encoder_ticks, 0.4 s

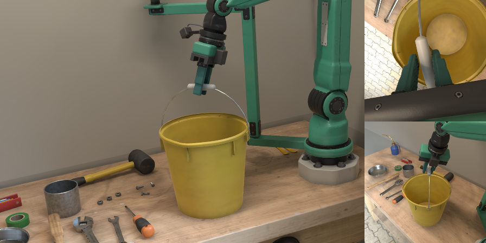R joints 45 -10 109 62 46, 269 -271 325, 23 -23 -95, -97 0 -23, 22. Camera 1652 327 748, -86 -41 -32, -40 91 -9
2563,1937,3290,2752,2573,22

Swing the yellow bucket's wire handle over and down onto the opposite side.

2492,2179,3045,3001,2628,52
